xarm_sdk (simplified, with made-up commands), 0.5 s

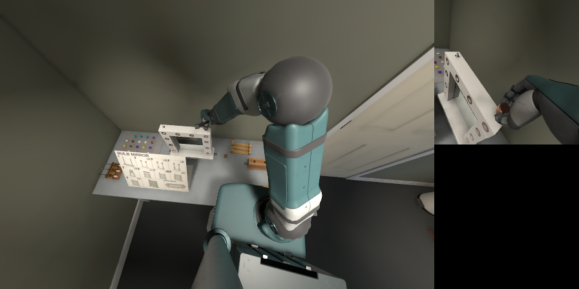R 435 352 385, -8 14 -99, 88 48 0, 19, tips 15 29 124, 21 63 125, 4 62 125. Base. Head 12 62. Camera 3 187 1028, 46 10 -88, 22 -98 0
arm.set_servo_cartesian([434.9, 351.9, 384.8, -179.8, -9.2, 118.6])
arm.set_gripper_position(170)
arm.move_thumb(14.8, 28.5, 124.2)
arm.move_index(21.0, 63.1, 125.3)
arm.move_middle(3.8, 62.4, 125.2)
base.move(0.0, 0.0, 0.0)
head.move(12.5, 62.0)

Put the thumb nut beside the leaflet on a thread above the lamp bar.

arm.set_servo_cartesian([443.9, 350.7, 372.5, -180.0, -9.1, 117.7])
arm.set_gripper_position(42)
arm.move_thumb(16.1, 47.5, 118.2)
arm.move_index(20.3, 50.5, 121.4)
arm.move_middle(4.3, 55.1, 122.2)
